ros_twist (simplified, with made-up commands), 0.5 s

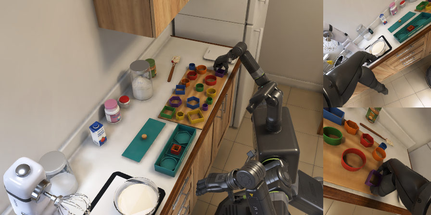R 238 -674 39, 0 0 -100, 89 -45 0, 29, tips 15 16 124, 15 77 125, 6 43 73, -10 40 65, -21 39 59. L 300 372 285, 0 0 -100, -94 34 0, 96, tips 15 12 123, 21 -106 124, 4 -106 125, -13 -107 122, -28 -104 102. Base. Camera 372 1023 1331, 11 -72 -69, -99 -10 -6

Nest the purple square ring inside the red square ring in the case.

right_twist: {linear: {x: 0.002, y: 0.004, z: 0.068}, angular: {x: 0.00, y: 0.00, z: 0.01}}
right_gripper: {position: 0.014}
right_thumb: {thumb_x: 0.001, thumb_y: 0.014, thumb_z: -0.002}
right_index: {index_x: 0.000, index_y: -0.015, index_z: -0.002}
right_middle: {middle_x: 0.000, middle_y: 0.000, middle_z: -0.007}
right_ring: {ring_x: 0.000, ring_y: 0.000, ring_z: -0.008}
right_little: {little_x: 0.001, little_y: 0.002, little_z: -0.005}
left_twist: {linear: {x: 0.000, y: 0.000, z: 0.000}, angular: {x: 0.00, y: 0.00, z: 0.00}}
left_gripper: {position: 0.096}
left_thumb: {thumb_x: 0.000, thumb_y: 0.000, thumb_z: 0.000}
left_index: {index_x: 0.000, index_y: 0.000, index_z: 0.000}
left_middle: {middle_x: 0.000, middle_y: 0.000, middle_z: 0.000}
left_ring: {ring_x: 0.000, ring_y: 0.000, ring_z: 0.000}
left_little: {little_x: 0.000, little_y: 0.000, little_z: 0.000}
cmd_vel: {linear: {x: 0.000, y: 0.000}, angular: {z: 0.000}}
